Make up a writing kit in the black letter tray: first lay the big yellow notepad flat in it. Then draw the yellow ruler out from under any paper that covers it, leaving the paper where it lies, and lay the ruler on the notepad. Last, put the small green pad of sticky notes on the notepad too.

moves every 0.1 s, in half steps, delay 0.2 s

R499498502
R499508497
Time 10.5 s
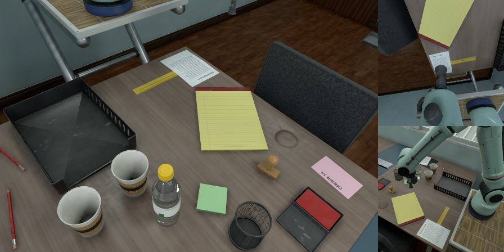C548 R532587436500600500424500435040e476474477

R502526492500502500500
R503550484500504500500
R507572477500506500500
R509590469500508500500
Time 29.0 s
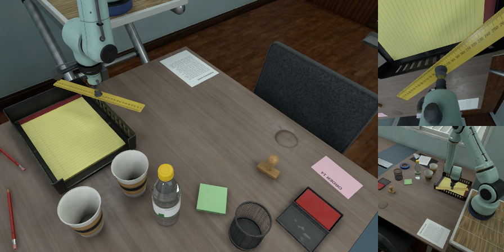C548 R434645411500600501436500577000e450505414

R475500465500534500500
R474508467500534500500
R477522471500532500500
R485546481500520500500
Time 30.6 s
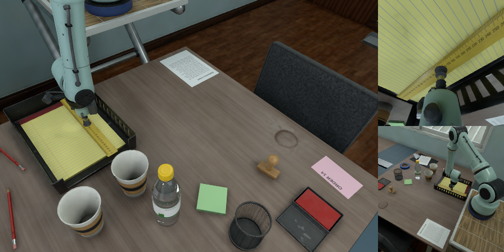C548 R424666397500600500478500598040e443526400

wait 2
R501482503
R501460503
R503430499
R512412499
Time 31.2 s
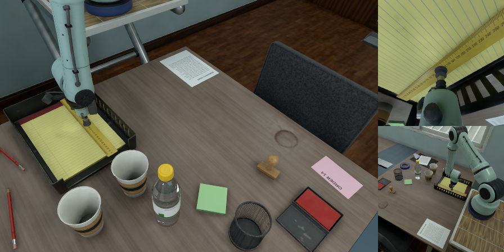C548 R424665397500600500478500598040e444525401

R540416491500496500500
R569434478500490500500
R589464473500488500500
R600488469500488500500
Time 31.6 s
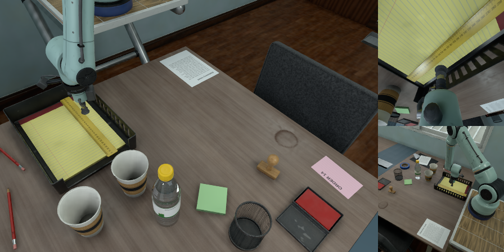C548 R426650397500600500478500598040e456512411

R604498466500488500500
R604498466500486500500
R602498465500486500500
R601498463500488500500
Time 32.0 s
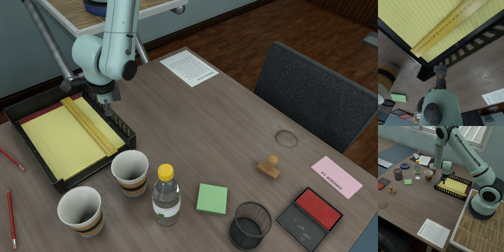C548 R449644389500600500468500595040e477512420

R599498457500488500500
R596498449498486499500
R592498445498486499500
R588498439500486500500
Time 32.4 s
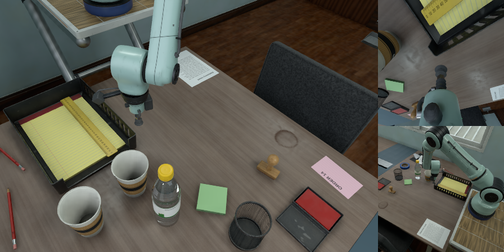C548 R469644381500600501460499592040e493518427

R583498431500486500500
R578498427498488499500
R576498423498488499500e516560486
R574498423498486499500
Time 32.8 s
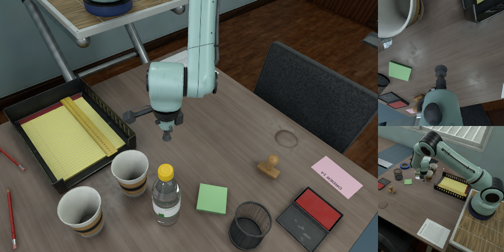C548 R492644366499600501449499586040e501527429

R574498423498486499500
R571500423500488500500
R563514431499488497500
R552530443499490497500
